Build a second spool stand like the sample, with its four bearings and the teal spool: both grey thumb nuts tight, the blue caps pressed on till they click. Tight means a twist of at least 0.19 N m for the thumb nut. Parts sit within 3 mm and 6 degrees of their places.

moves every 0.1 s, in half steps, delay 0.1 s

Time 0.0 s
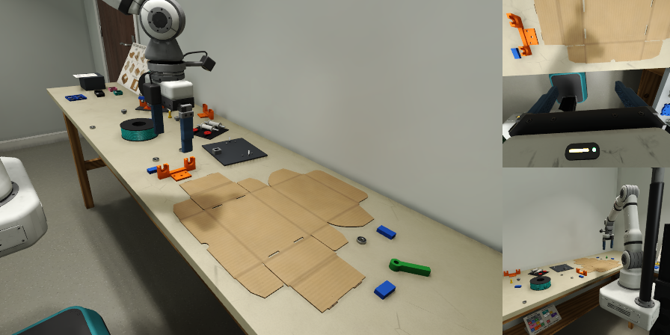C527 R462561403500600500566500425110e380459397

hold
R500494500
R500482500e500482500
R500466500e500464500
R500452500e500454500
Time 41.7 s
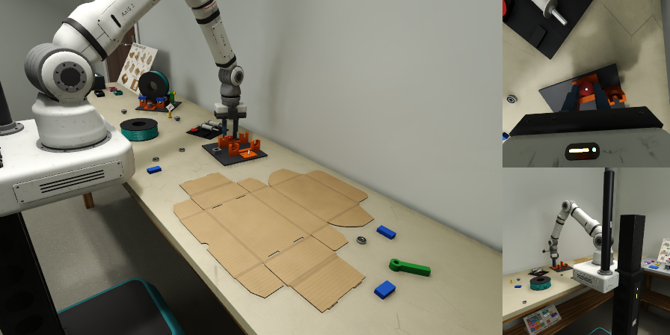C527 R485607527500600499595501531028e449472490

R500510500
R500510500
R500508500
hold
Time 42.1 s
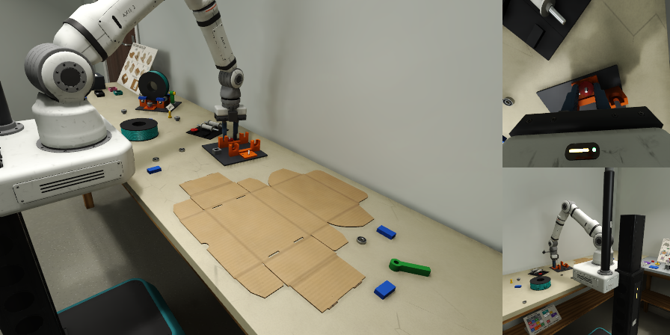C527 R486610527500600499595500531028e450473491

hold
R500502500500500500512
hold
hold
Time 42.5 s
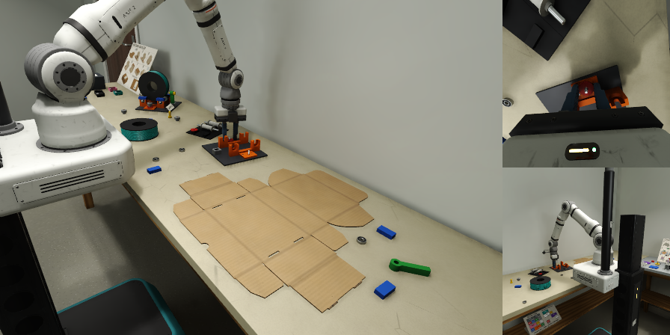C527 R486610527500600499595500531028e450473491

hold
hold
hold
R500478500
R500458500
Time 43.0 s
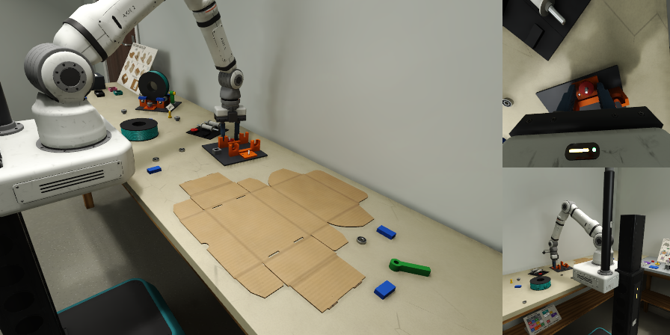C527 R485610527500600499595500531040e450473491

R496448502500502500500
R488458506500506500500
R465476523500518500500
R441492538500528500500
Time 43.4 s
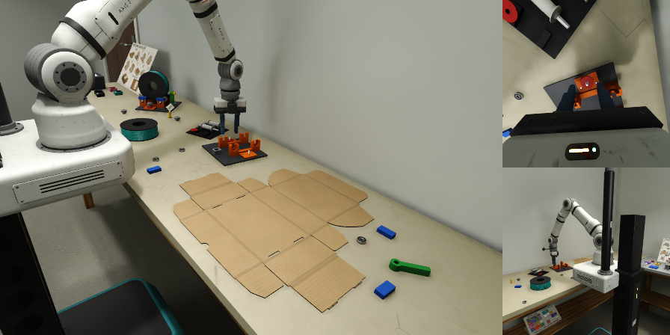C527 R485601527500600499596500529040e447468488

R432500542500532500500
R437500540500530500500
R443498534500526500500
R445498533501524502500
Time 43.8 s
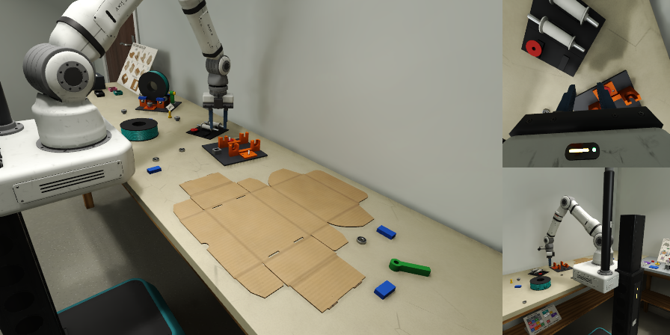C527 R472600535500600499600500509040e439466492

R447500532501524502500
R447500532500526500500
R441500538500530500500
R434500541503532501500
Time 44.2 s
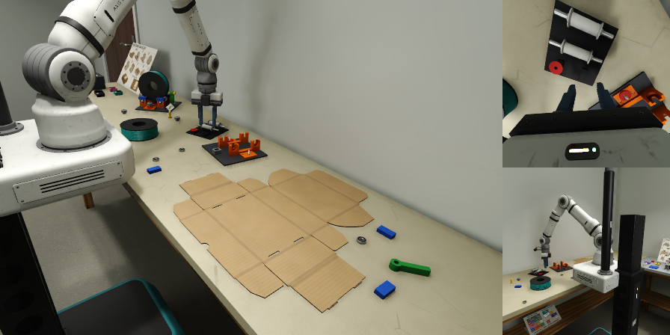C527 R461600542500600499600500491040e433466496

R435500540503530501500
R445500533500526500500
R467500519500516500500
R489500508
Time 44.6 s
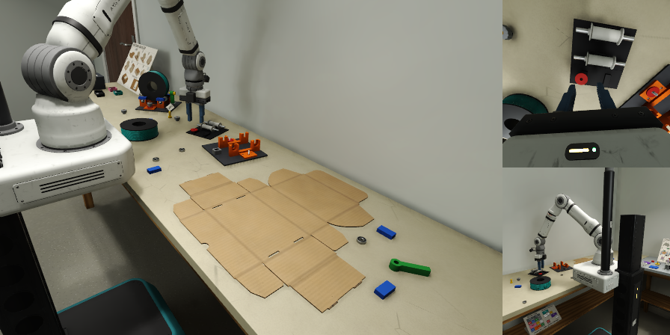C527 R449600550500600500595500470040e426467500

hold
hold
hold
hold
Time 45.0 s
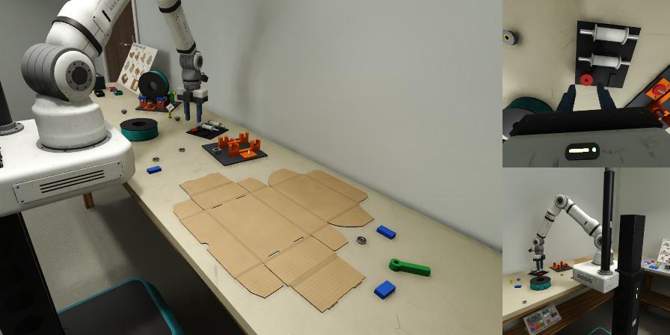C527 R447600551500600500595500467040e425467501

hold
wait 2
R500520500
R501542502
R501552502
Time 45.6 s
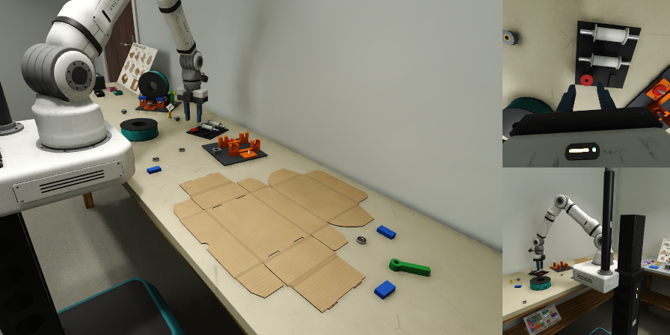C527 R447601551500600500595500468040e425467501

R503544501
R501526497
hold
hold
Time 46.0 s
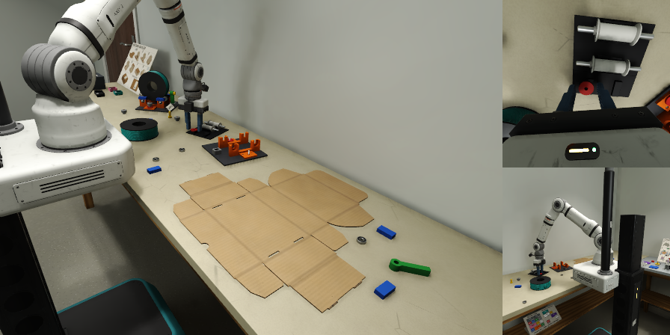C527 R448610551500600500595500468040e427473506

R499498498500500500460
hold
hold
hold
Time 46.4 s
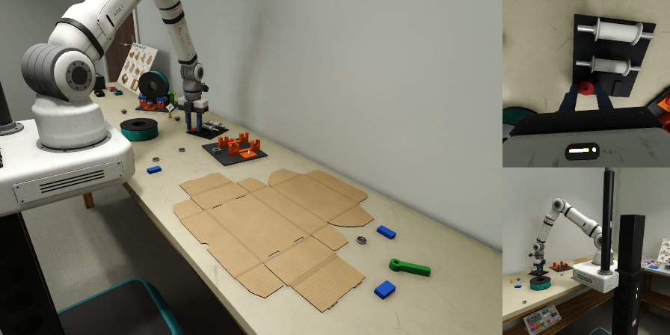C527 R448610551500600500595500468029e427473505

hold
hold
R498478501
R500456500
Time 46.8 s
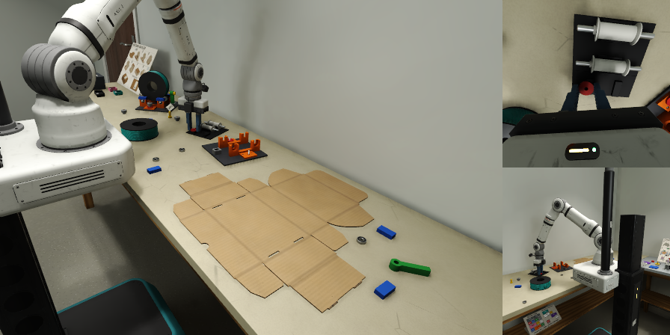C527 R448610551500600500595500468028e427473505

R506442495500498500500
R516442483500494500500
R540442464500488500500
R561442444498480501500
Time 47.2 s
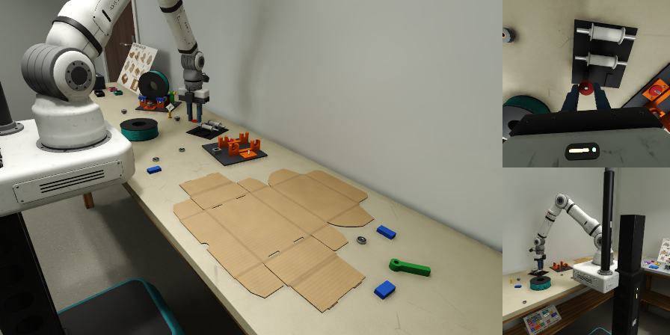C527 R450599549500600500595500470028e426466500

R577450428498474501500
R585462420500472500500
R588476418500472500500
R584484423499474498500
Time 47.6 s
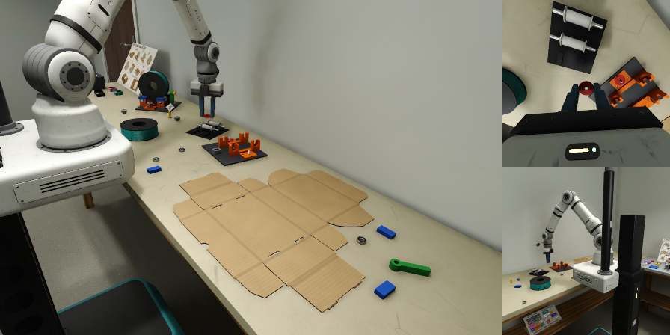C527 R468589532499600500600501490028e434458485

R571492433499478498500
R559496444499480498500
R563502443499480498500
R571508433500478500500
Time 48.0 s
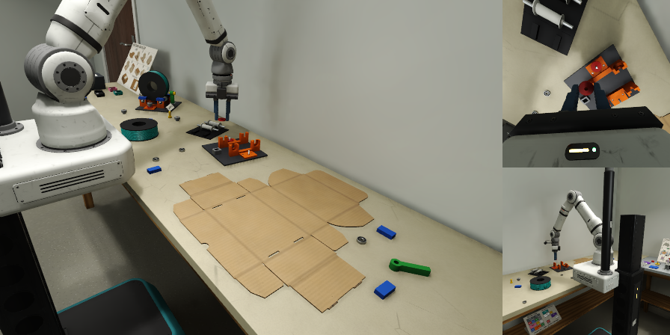C527 R480588521500600500600500504028e439457480

R580518424500474500500
R585526422500472500500
R579538427499476498500
R565548439499480498500
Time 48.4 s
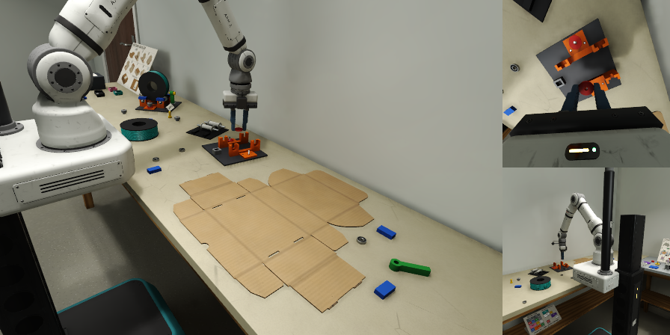C527 R496592506499600500597501522028e449459473

R542550460499486498500
R523542479499492498500
R507524492
hold
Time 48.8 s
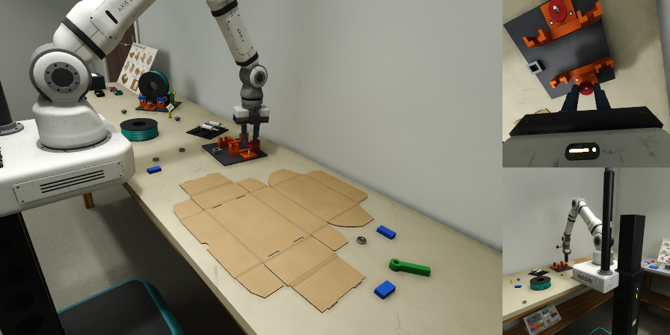C527 R504601498500600500595500531028e458466471

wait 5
R500500500
hold
hold
R500502500
R500506500
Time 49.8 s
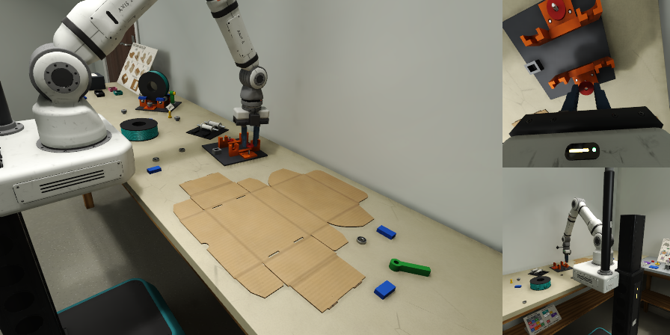C527 R504602498500600500595500531028e459466471

R500510500
R499510498
R499510498
R499510498
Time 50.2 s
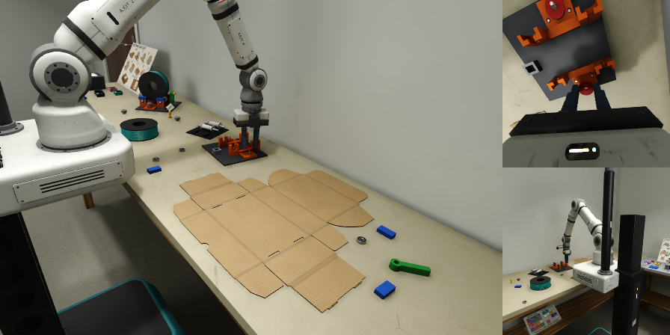C527 R504603498500600500595500531028e460467471

R500508500
R500506500
R500508500
R500510500
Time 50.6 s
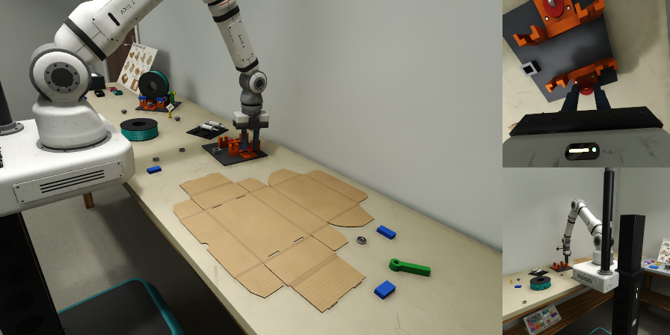C527 R504605498500600500595500531028e461468472

R500510500
R500508500
R500510500
R500512500
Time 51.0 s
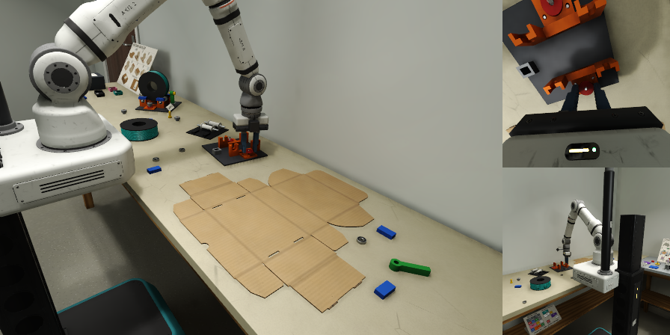C527 R504607498500600500595500531028e461470472

R500512500
R500510500
R500506500
hold
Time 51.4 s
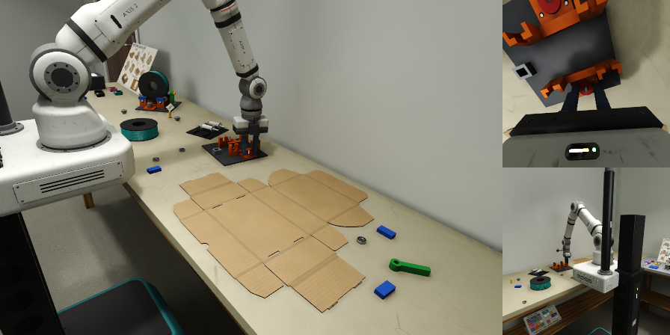C527 R504610498500600500595500531028e463471473

hold
R500502500500500500512
hold
hold
hold
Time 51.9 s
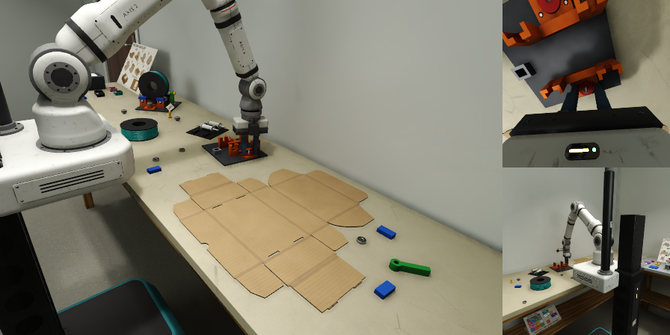C527 R504610498500600500595500531034e463472473

hold
hold
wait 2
R500478500
R500456500500500500497
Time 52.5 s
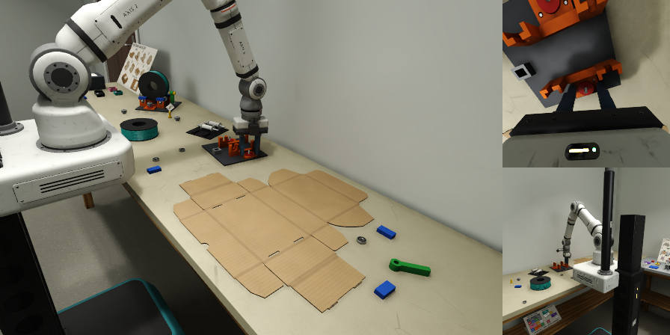C527 R504610498500600500595500531040e463472473

R496440502500498500500
R490440507501494502500
R472446528501482502500
R452452550500468500500
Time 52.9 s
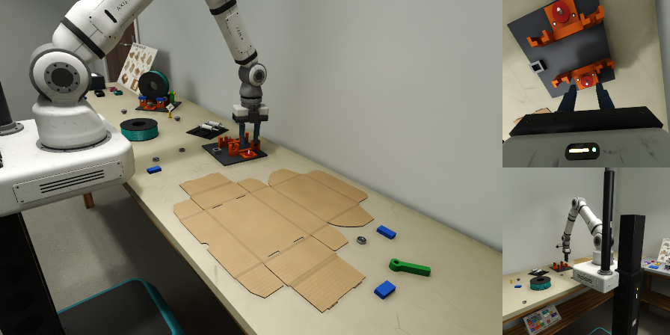C527 R503598499500600500594500533037e458465471

R429462575500452500500
R418470590500442500500
R410480596500438500500
R407486598500438500500
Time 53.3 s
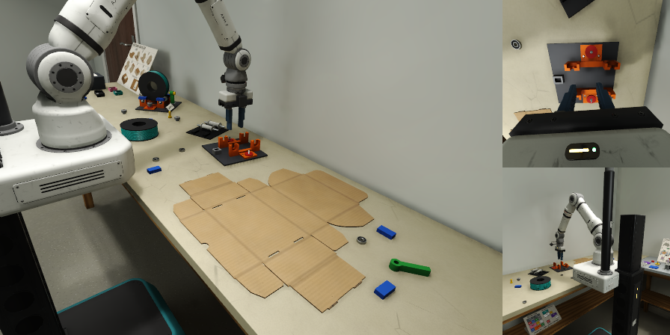C527 R489591515500600500577500564037e447459476

R406494596500438500500
R407498598501436502500
R407500598501436502500
R407500598501436502500
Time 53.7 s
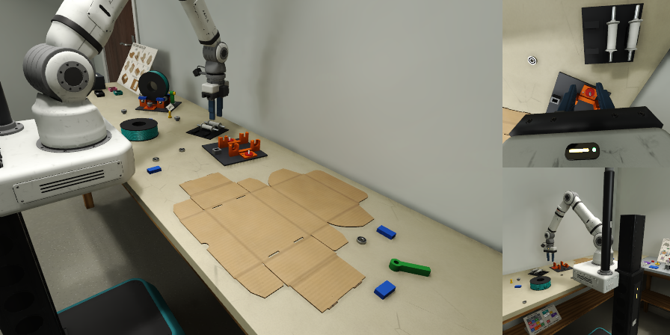C527 R467590538500600499536500593037e433460488

R409502597500438500500
R409504597501438502500
R408506600503438501500
R407508598503436501500
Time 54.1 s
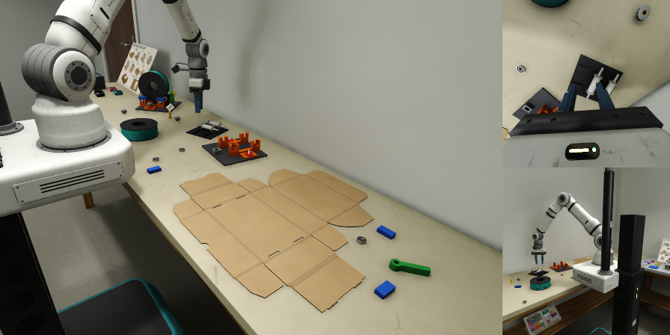C527 R451590555500600499497501600037e425463496

R409512597500436500500
R409520595500438500500
R416530589501444502500
R424538580501450502500
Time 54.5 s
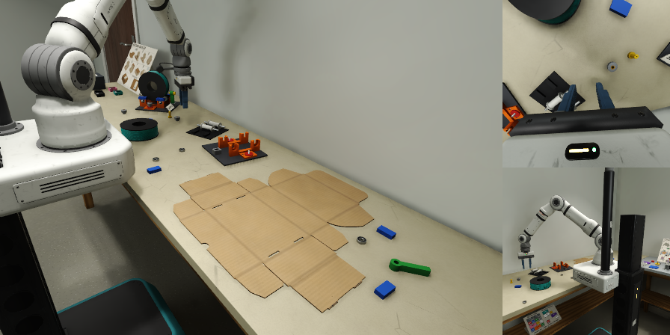C527 R432593575501600499454501589037e415471508

R446540557501464502500
R468538535503478501500
R489524513503490501500
R497508504
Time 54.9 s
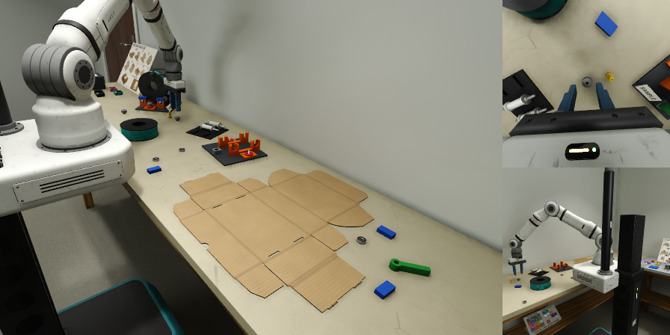C527 R422601586500600499435501576037e409481516

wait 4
R500500500
hold
hold
R505520502
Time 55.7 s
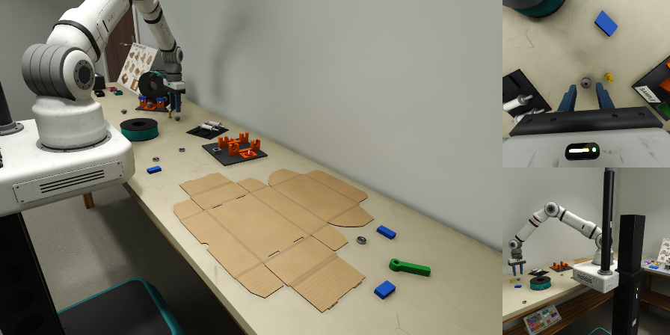C527 R422602586500600500434500575037e409482517

R508540503
R508552503
R503544501
R500526500
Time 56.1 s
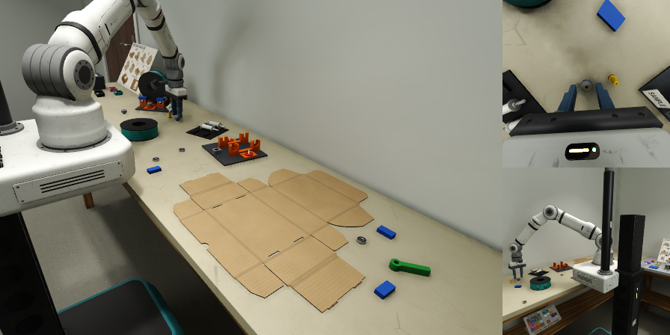C527 R423609587500600500434500575037e410487519

hold
hold
R499500498500500500463
hold
hold
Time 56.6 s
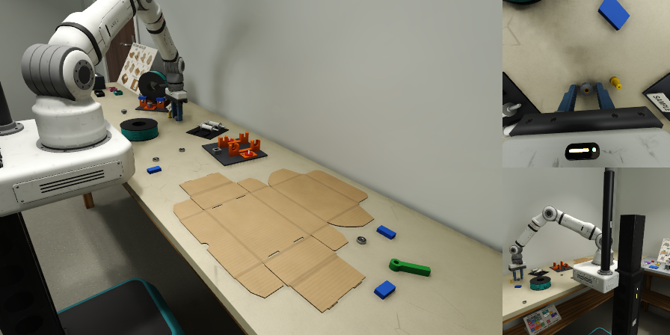C527 R423612587500600500434500575037e411489520

hold
hold
hold
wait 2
R500478500
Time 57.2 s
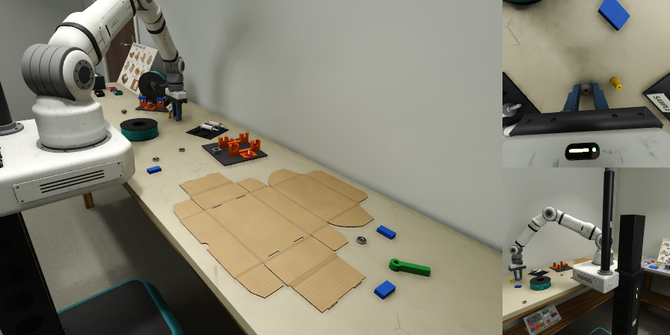C527 R423612587500600500434500575023e411489520

R502458499
R511452490500502500500
R526460475500504500500
R548470453500508500500
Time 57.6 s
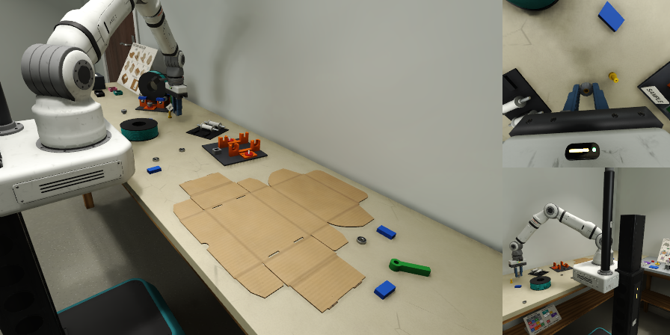C527 R425604585500600500435500576023e411485518

R568474435500512500500
R581478422500516500500
R588482418497516499500
R583488421497516499500
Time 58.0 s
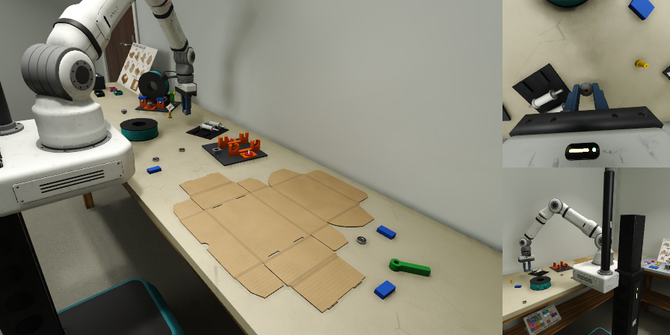C527 R439599572500600501442499582023e418475510

R575492427500514500500
R564494437500512500500
R559494444499510498500
R563494440499512498500
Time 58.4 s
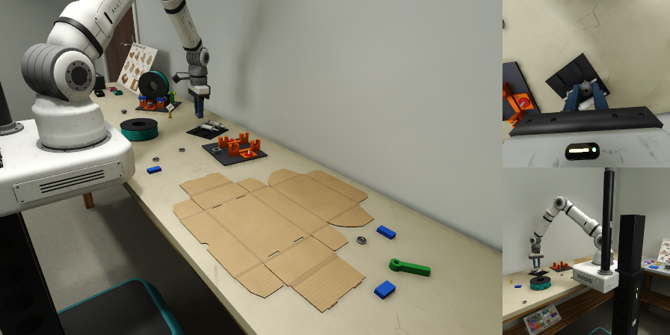C527 R453598557500600500450500587023e426469502

R575494427500514500500
R586494419500516500500
R591498414500516500500
R585504417499516498500
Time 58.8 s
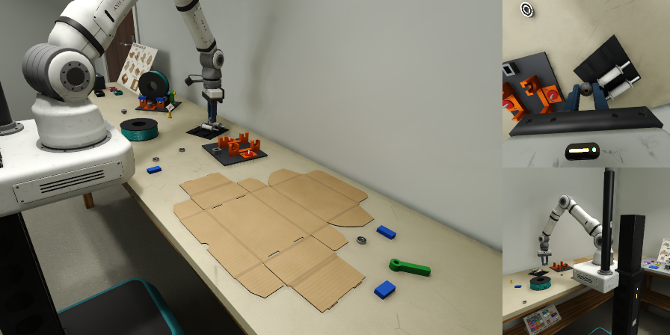C527 R469597542500600500459499591023e435466495

R578508425499516498500
R560514442497512499500
R540518461
R519512481500502500500
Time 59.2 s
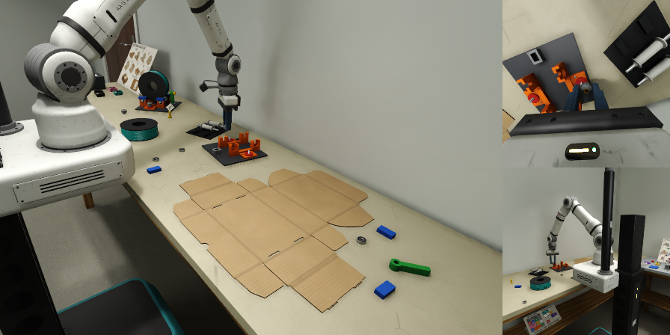C527 R484599528500600500468500595023e445466487

R506504495
hold
hold
hold
hold
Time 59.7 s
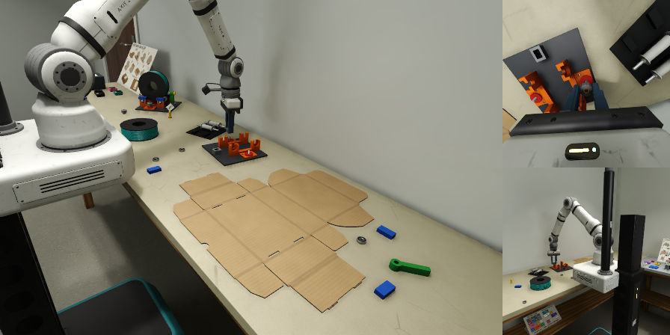C527 R485600527500600500469500595023e447467487

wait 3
R500502500
R502506499
R503508501
R503510501
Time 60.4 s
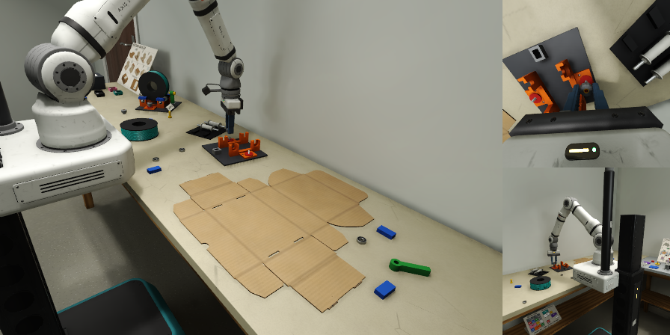C527 R485601527500600500469500595023e447467487

R500510500
R500508500
R502508499
R502508499
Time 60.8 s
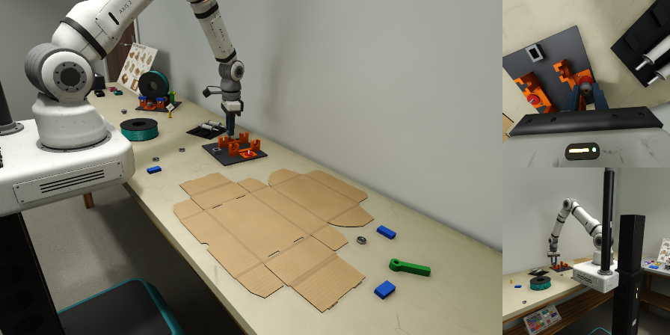C527 R486603527500600500469500595023e448469488

R500508500
R500506500
R500508500
R500510500
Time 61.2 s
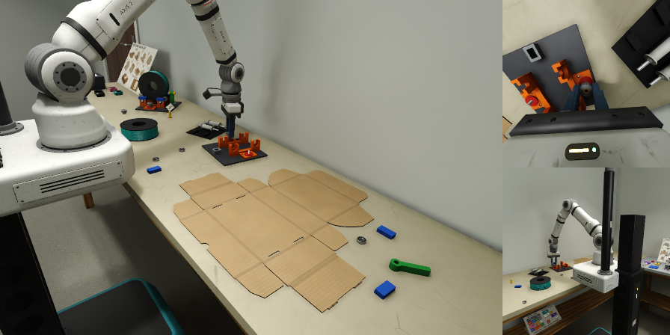C527 R486604527500600500469500595023e448470488

R500498500
hold
hold
hold
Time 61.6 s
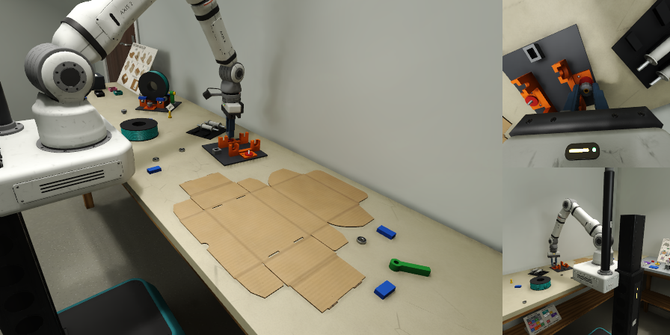C527 R486604527500600500469500595023e448470488

hold
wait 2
R500504500
R500508500
R500510500
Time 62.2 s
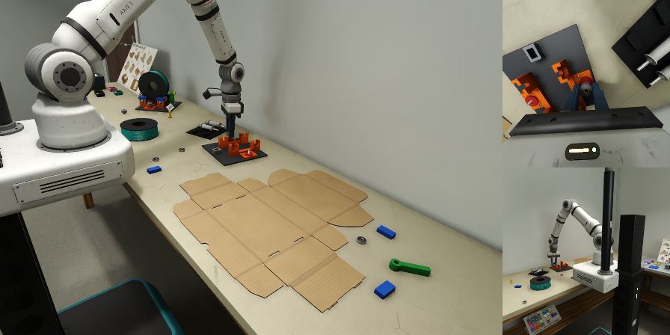C527 R486604527500600500469500595023e448470488

R500508500
R500506500499500498500
R500506500
R500500500500500500500
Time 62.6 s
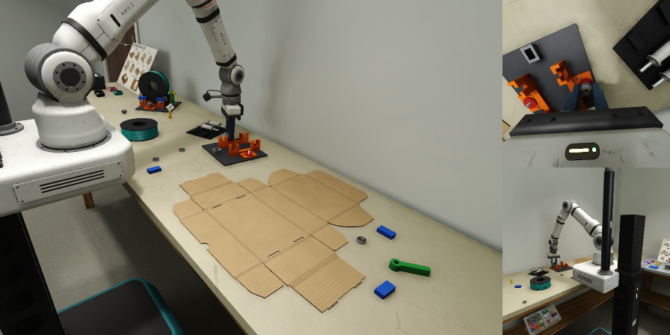C527 R486606527500600500469500595023e449471489

hold
hold
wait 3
R500500500500508500500
R500500500500544500500
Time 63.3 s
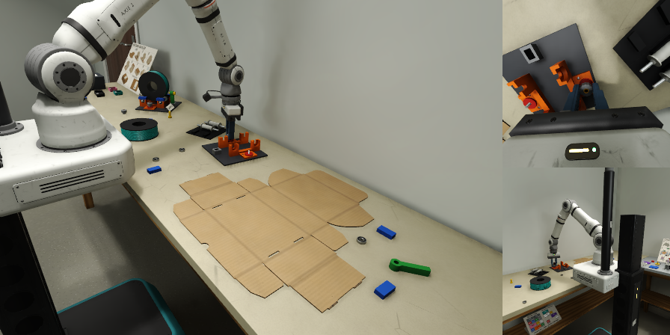C527 R486606527500600500470500596023e449471489

R500500500500584500500
R500500500500606500500
R500500500500610500500
R500500500500612500500
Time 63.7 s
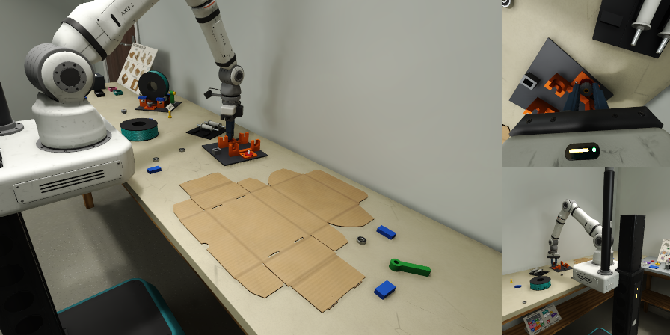C527 R486606527500600500536500593023e449471489

R500500500500612500500
R501500502500612500500
R501500502500612500500
R501498502500612500500
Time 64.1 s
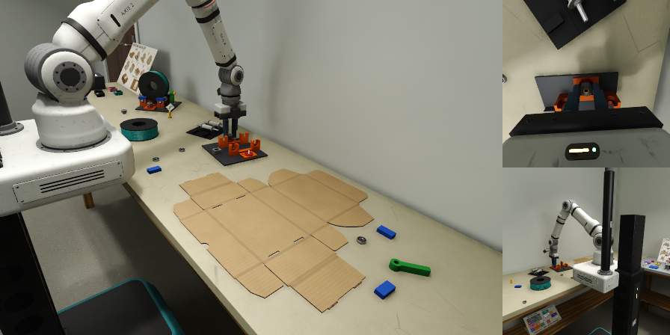C527 R486606527500600500588500548023e449471489

R501498502500610500500
R501498502500610500500
R501498502500612500500
R501498502500612500500
